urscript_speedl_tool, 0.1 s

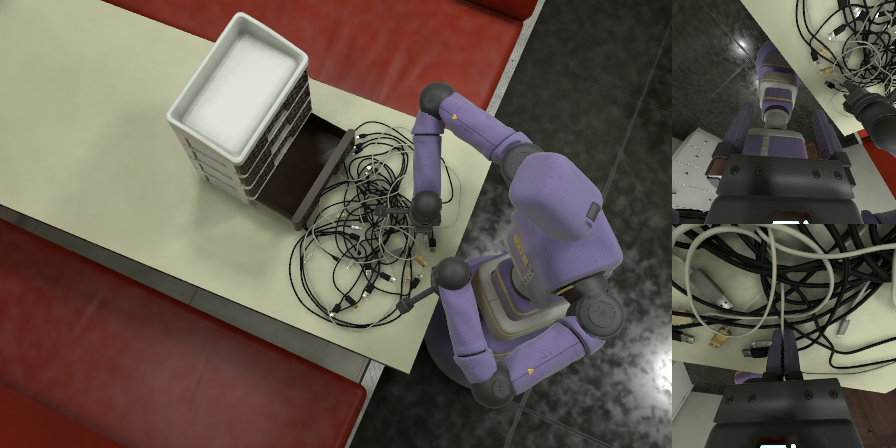R 156 1864 531, -1 100 0, -3 0 100, 1. L 182 1650 328, 0 100 0, -35 0 94, 68. Camera 1883, -2 96 28, 100 2 0

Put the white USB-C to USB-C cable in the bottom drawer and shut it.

speedl(in_tool([0.051, 0.017, -0.160, -0.02, 0.01, 0.40]), a=5) # right
rq_move(255) # right
speedl(in_tool([0.000, 0.000, 0.000, 0.00, 0.00, 0.00]), a=5) # left
rq_move(0) # left
